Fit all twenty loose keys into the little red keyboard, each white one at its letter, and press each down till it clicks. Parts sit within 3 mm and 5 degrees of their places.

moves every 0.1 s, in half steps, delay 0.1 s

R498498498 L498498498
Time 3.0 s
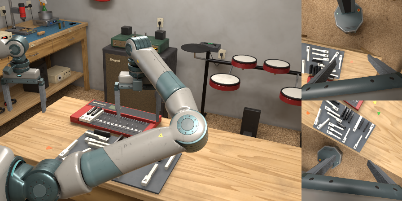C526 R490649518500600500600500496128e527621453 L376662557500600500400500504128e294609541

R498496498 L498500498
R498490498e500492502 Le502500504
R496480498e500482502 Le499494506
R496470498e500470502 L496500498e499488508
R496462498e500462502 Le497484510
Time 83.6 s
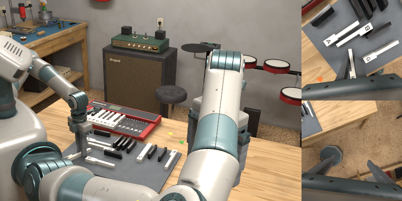C526 R538628420500600500562500422128e513600349 L425725572500600500569500427023e359630618

hold
L498500500500500500477
hold
hold
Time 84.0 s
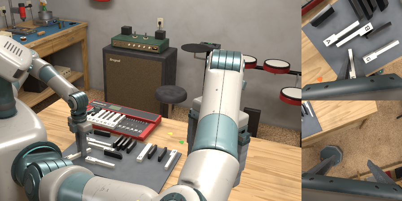C526 R538628420500600500562500422128e513600349 L425725572500600500569500427011e359630618

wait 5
L498500502
hold
hold
L498468500
L498438502
L505420511500498500500
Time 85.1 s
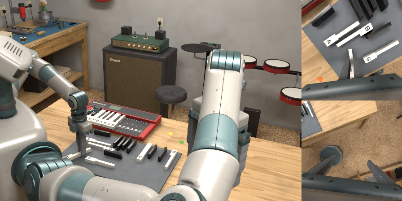C526 R538628420500600500562500422128e513600349 L425724573500600500569500427011e359630618

L514426523500496500500
L531446551500490500500e496470496
L551462575500488500500e504476498
L565478599500484500500e520484498
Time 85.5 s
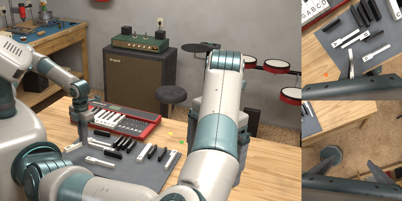C526 R538628419500600500562500422128e513600349 L428713577500600500571500429011e356624617

L574488611500482500500e526490500
L577496618502480498500
L579498620502480498500
L579500620502480498500
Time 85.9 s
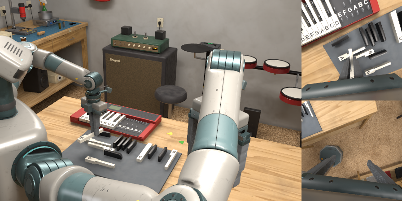C526 R538628420500600500562500422128e513600349 L440711595500600499577500437011e359622617

L579498622502480498500
L581498622502480498500e571502497
L581498622502480498500
L581498622502480498500
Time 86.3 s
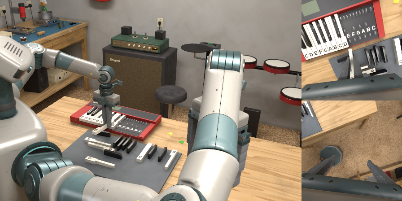C526 R538628420500600500562500422128e513600349 L452711614500600499584500445011e368623617

L579500618502480498500
L572502609502482498500
L563508596502486498500
L549512577
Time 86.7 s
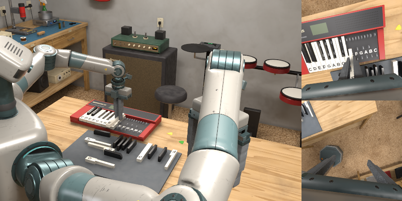C526 R538628420500600500562500422128e513600349 L464711633500600499589499455011e381625616

L535518556504496500500
L519520532504498500500
L509518515
L502512504
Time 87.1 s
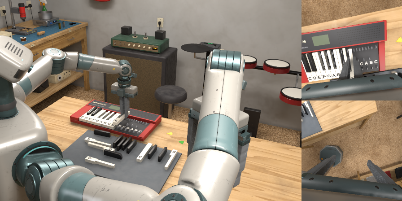C526 R538628420500600500562500422128e513600349 L470714642500600500590500457011e390628614

hold
hold
hold
hold
L498506498
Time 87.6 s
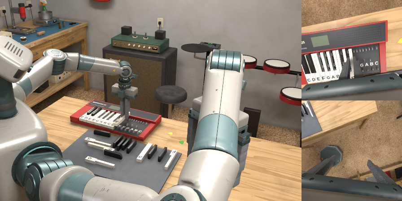C526 R538628420500600500562500422128e513600349 L470715642500600500590500457011e391629614

L498512498
L498518500
L500522500
L498524500
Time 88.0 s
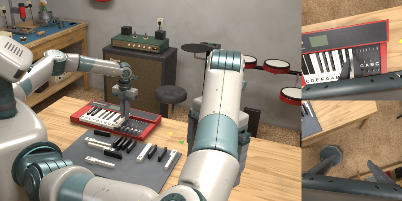C526 R538628420500600500562500422128e513600349 L470717642500600500590500457011e391630614

L498526498
L498528498
L498530500
L498526500
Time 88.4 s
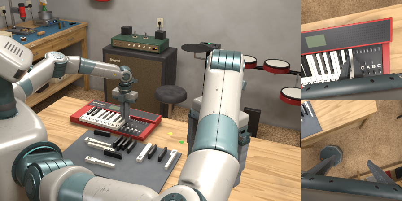C526 R538628420500600500562500422128e513600349 L470721642500600500590500457011e392632614

L498526500
L498526500
L498524500
L498510500
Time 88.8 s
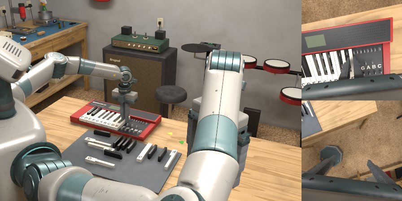C526 R538628419500600500563500422128e513600349 L470722642500600501590500457011e392633614

L498496500498500500500
L498492500
hold
hold
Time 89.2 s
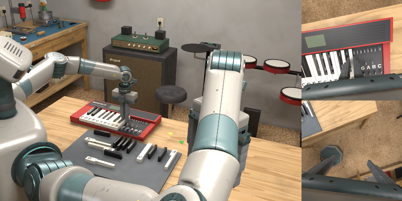C526 R538628420500600500562500422128e513600349 L470722642500600500590500457011e392633614

hold
hold
hold
L500492498500500500510
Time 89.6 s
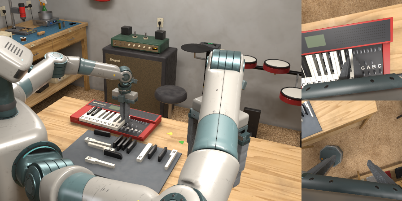C526 R538628420500600500562500422128e513600349 L470722642500600500590500457011e392633614

L500492498500500500505
hold
hold
L496486500e506492499
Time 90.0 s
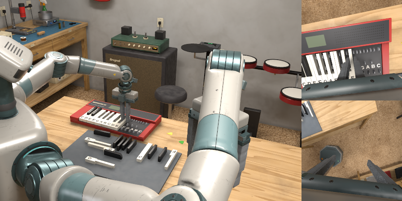C526 R538628419500600500562500422128e513600349 L471721642500600501590500457016e392632614

L496462500e502480498
L500444496498504500507e502470496
L505446486498512500500
L515458473500530500500
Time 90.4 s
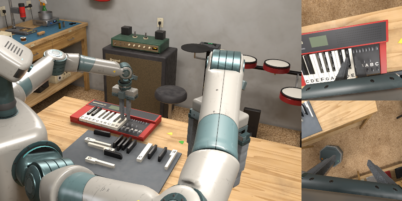C526 R538628420500600500562500422128e513600349 L471715642500600500590500457023e392630614

L528472454500550500500
L538482439500570500500
L547488426500584500500
L552494421500592500500
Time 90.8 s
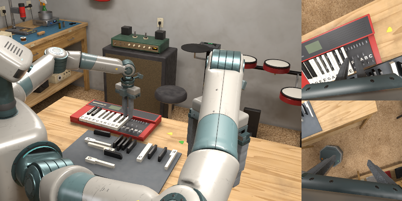C526 R538628420500600500562500422128e513600349 L475711635500600500575500434023e393627613

L554498417500596500500
L554498415500596500500
L554498415500596500500
L554498415500596500500e557500475
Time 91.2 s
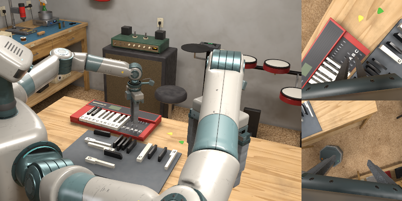C526 R538628420500600500562500422128e513600349 L484710622500600500532500405023e400627611

L552500417498596500500
L552498417498596500500
L554498417498596498500
L554498417500596498500
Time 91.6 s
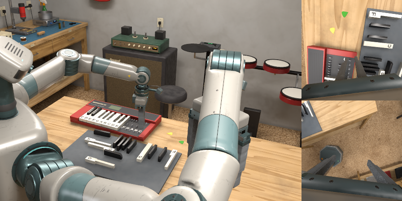C526 R538628419500600500562500422128e513601349 L494710609500600500480500402023e408627608

L554498417500596498500
L554498415500596500500
L554498415500596500500
L554498417500596500500
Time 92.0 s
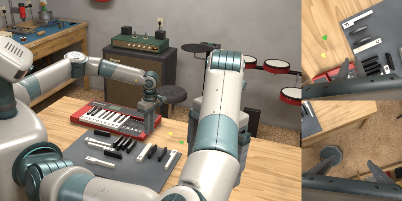C526 R538628419500600500562500422128e513600349 L503710596500600500433500426023e417628603

L552498417500596500500e562508456
L552498417500596500500e565508452
L552498417500596500500e565504448
L554498417498596498500
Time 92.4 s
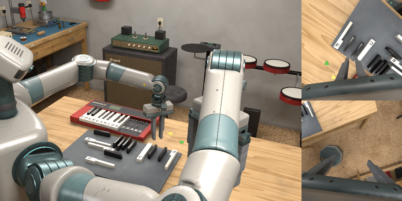C526 R538628419500600500562500422128e513600349 L512710583500600500405500470023e427629597

L554498417498596498500
L552500421500588498500
L547506426500572500500
L538516439500552500500
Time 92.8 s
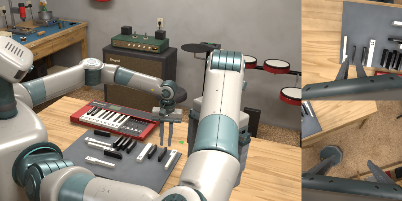C526 R538628419500600500562500422128e513600349 L521711570500600500402500520023e437631589

L526528454500532500500
L517534471500518498500
L507534485
L501524494
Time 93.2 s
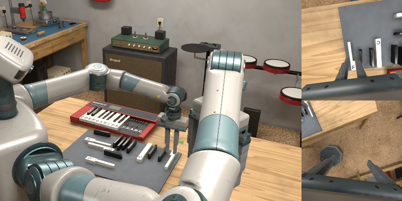C526 R538628419500600500562500422128e513600349 L526715563500600500408500538023e443634583

L498514498
hold
hold
hold
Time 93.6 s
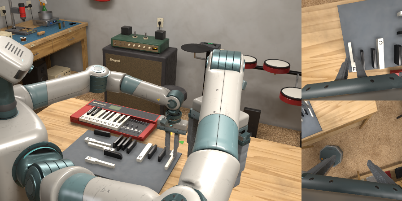C526 R538628419500600500562500422128e513600349 L527718563500600500408500539023e444636582

L498508500
L498518502
L498526502
L498528502
L498524500
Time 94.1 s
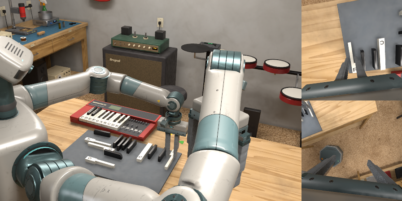C526 R538628419500600500562500422128e513600349 L527720563500600500408500539023e444637582

L498518500
hold
L498504500
hold
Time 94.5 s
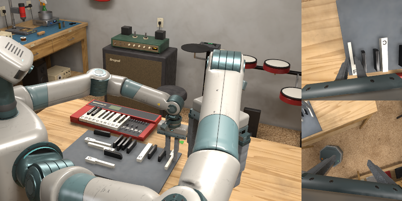C526 R538628419500600500562500422128e513600349 L527724563500600500408500539023e445639581

L496500500500500500477
hold
hold
hold
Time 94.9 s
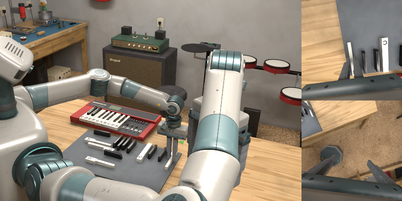C526 R538628419500600500562500422128e513600349 L527724563500600500408500539011e445640581

hold
hold
hold
hold
L496496500
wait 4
L498466502
L496436502500498500500
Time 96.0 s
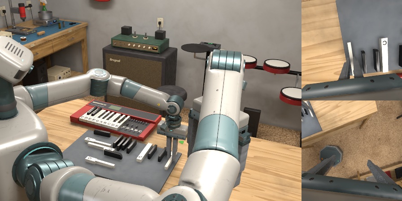C526 R538628419500600500562500422128e513600349 L527724563500600500408500539011e445639582

L493418507500490500500
L485426515500480500500
L473444534500460500500
L461462551500440500500
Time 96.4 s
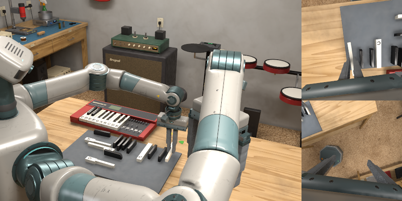C526 R538628419500600500562500422128e513600349 L526713564500600500406500533011e443634583

L450478564500422500500
L443488571498412500500
L441494573498408500500e449486547
L441496575498406500500
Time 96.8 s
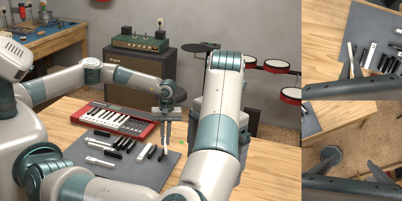C526 R538628420500600500562500422128e513600349 L518709574501600500400501492011e436630590

L440498577500404502500
L440500577500404502500
L440498577500404502500
L440498577500404500500
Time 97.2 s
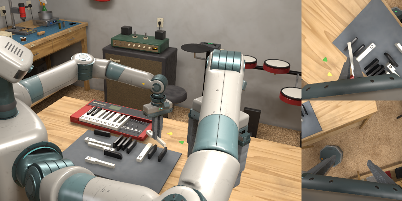C526 R538628419500600500562500422128e513600349 L509709585500600500417500444011e427628597

L438498577500404500500
L438498577500404500500
L440498577500404500500
L440498577500402500500e449488527
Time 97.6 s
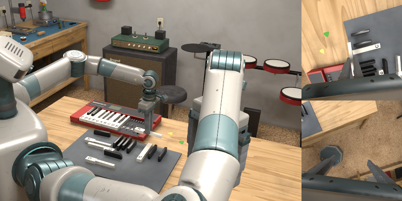C526 R538628420500600500562500422128e513600349 L500709597500600500457500410011e417627603

L440498577500402500500e451490526
L440498577500404500500
L441498575500404500500
L440498577502404500500
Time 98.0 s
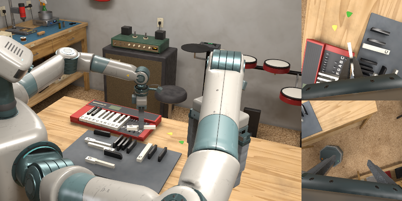C526 R538628419500600500562500422128e513600349 L491709609500600500509500400011e408625608

L438498577502404500500
L440498577500404500500
L441498575500404500500
L441500575500406500500
